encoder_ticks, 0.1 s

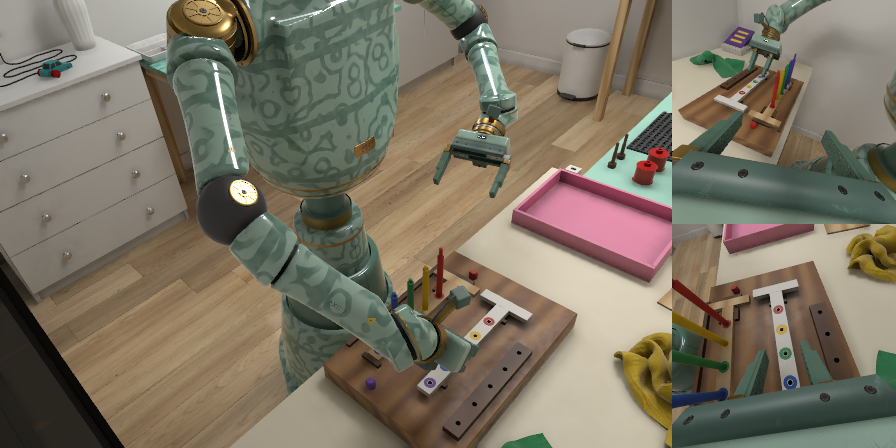R joints 65 34 -104 59 -50 52 -115, 489 -154 855, 0 70 -71, 100 1 0, 45. L joints 0 57 -39 116 120 -35 106, 302 129 945, 22 -89 -39, -97 -24 0, 110. Torso joints 436. Base. Camera 799 -661 1588, -59 51 -62, 70 71 -9
2788,2433,862,2722,1473,2636,738,45,2043,2693,1604,3368,3412,1647,3258,110,436,0,0,2048

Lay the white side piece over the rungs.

2758,2397,874,2677,1482,2631,725,45,2043,2693,1604,3368,3412,1647,3258,110,435,0,0,2048
